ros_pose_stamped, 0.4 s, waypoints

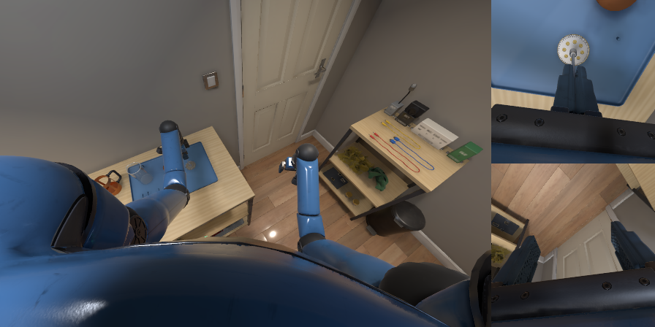R 516 -140 1035, 20 4 -98, -9 100 2, 94. L 530 432 986, 0 0 -100, 79 61 0, 4. Base. Camera 96 11 1749, 51 9 -86, 18 -98 0
right_pose: {position: {x: 0.5160, y: -0.1396, z: 1.0347}, orientation: {x: -0.042, y: 0.994, z: 0.015, w: 0.102}}
right_gripper: {position: 0.0940}
left_pose: {position: {x: 0.5303, y: 0.4322, z: 0.9862}, orientation: {x: 0.443, y: 0.897, z: 0.000, w: 0.002}}
left_gripper: {position: 0.0042}
base: {forward: 0.0000, left: 0.0000, turn_left: 0.000}

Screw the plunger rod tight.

right_pose: {position: {x: 0.5166, y: -0.1387, z: 1.0344}, orientation: {x: -0.042, y: 0.994, z: 0.015, w: 0.102}}
left_pose: {position: {x: 0.5294, y: 0.4331, z: 0.9809}, orientation: {x: 0.807, y: 0.590, z: -0.001, w: 0.002}}
left_gripper: {position: 0.0002}
base: {forward: -0.0001, left: 0.0001, turn_left: 0.000}
